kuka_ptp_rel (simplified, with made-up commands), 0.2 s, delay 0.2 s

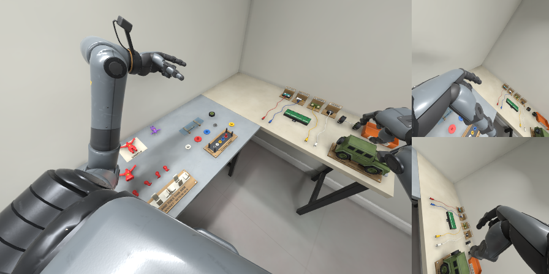R joints 12 54 -5 124 28 -59 10, 620 -326 319, 52 -23 -82, 83 39 41, 26, tips 17 17 124, 26 75 125, 6 44 74, -13 40 66. L joints 10 38 30 135 63 -86 80, 519 313 427, 39 -80 -45, -86 -50 14, 69, tips 17 12 122, 29 -103 124, 6 -44 75, -13 -40 67. Torso joints 675. Base. Head 25 50. Camera 120 32 645, 58 27 -77, 42 -91 0

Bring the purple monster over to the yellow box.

R: PTP_REL {A1 -0.04, A2 0.01, A3 0.05, A4 -0.06, A5 0.06, A6 0.07, A7 -0.05}
R: GRIP(25.3)
L: PTP_REL {A1 -2.88, A2 1.83, A3 0.70, A4 -4.54, A5 1.32, A6 0.95, A7 -13.55}
L: GRIP(42.9)
L: SET_thumb({thumb_x 0.1, thumb_y -5.0, thumb_z -3.2})
L: SET_index({index_x -1.1, index_y 6.6, index_z -11.2})
